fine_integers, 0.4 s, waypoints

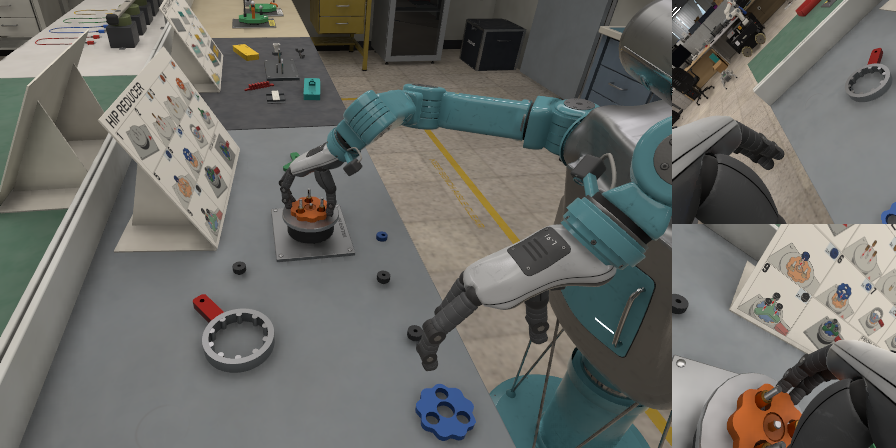R 640 -250 914, -1 -2 -100, 85 -52 0, 67, tips 16 5 125, 24 88 125, 6 87 125. L 540 232 1061, 1 0 -100, -100 0 -1, 96, tips 15 12 123, 21 -106 124, 4 -106 125. Base. Camera 750 490 1409, -18 -79 -58, -98 19 3
64043,-25012,91427,27305,15324,-219,6718,1557,530,12453,2381,8753,12525,642,8744,12518,53990,23236,106108,-22200,22167,-89,9600,1521,1198,12310,2116,-10566,12424,410,-10621,12529,0,0,0

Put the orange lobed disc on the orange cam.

64034,-25016,91254,27340,15345,-268,7700,1545,-44,12438,2374,9351,12549,628,9383,12506,54028,23226,106090,-22202,22169,-82,9600,1521,1198,12310,2116,-10566,12424,410,-10621,12529,1,0,0
